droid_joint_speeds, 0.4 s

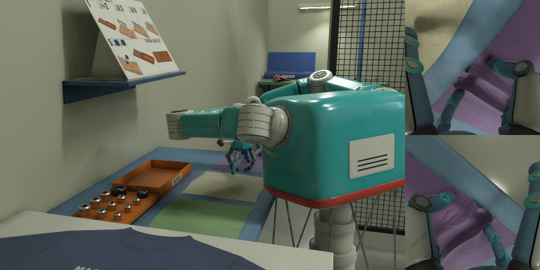R joints 101 32 -100 70 -71 70 19, 556 -102 12, 0 0 -100, -83 -56 0, 59, tips 0 -41 123, 89 0 114, 0 32 122, -88 0 115. L joints 81 33 -69 103 -98 92 119, 416 59 12, 0 0 -100, 83 56 0, 50, tips 0 37 122, 88 0 115, 0 -26 120, -86 0 117. Torso joints 314. Base. Camera -841 983 488, 84 -50 -22, -51 -86 -1

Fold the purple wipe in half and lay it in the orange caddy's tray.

[0.00, -0.01, 0.00, -0.01, 0.00, 0.00, 0.00, 0.36, 0.000, -0.031, 0.003, 0.022, 0.000, -0.016, 0.000, 0.048, 0.006, -0.021, 0.000, -0.015, 0.00, 0.00, 0.00, 0.00, 0.00, 0.00, -0.01, 0.37, 0.000, 0.043, 0.005, 0.023, 0.000, -0.016, 0.000, -0.060, 0.010, -0.021, 0.000, -0.017, 0.000, 0.000, 0.000, 0.000]
